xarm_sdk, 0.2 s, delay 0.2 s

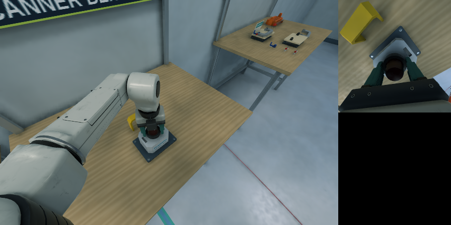R 785 96 937, 0 0 -100, -28 -96 0, 59. Base. Head -26 51. Camera 510 161 1393, 57 -28 -78, -45 -90 0
arm.set_servo_cartesian([785.4, 96.0, 937.2, -179.8, 0.0, -16.2])
arm.set_gripper_position(534)
base.move(0.0, 0.0, 0.0)
head.move(-26.5, 50.8)

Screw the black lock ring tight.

arm.set_servo_cartesian([786.7, 96.3, 935.9, -179.5, -0.1, -14.2])
arm.set_gripper_position(665)
